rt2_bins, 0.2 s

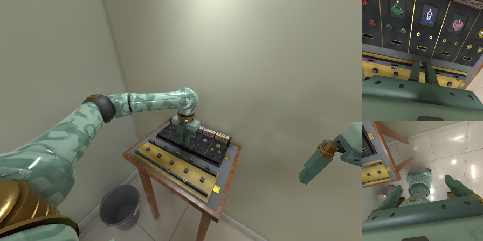R 418 -145 214, 0 0 -100, 0 -100 0, 110. L 532 254 44, -1 0 -100, -1 -100 0, 14. Base. Head 32 34. Camera 172 48 435, 70 45 -55, 54 -84 0

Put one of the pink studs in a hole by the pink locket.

0 128 128 128 128 128 128 0 153 109 128 128 128 128 246 128 128 128 128 128
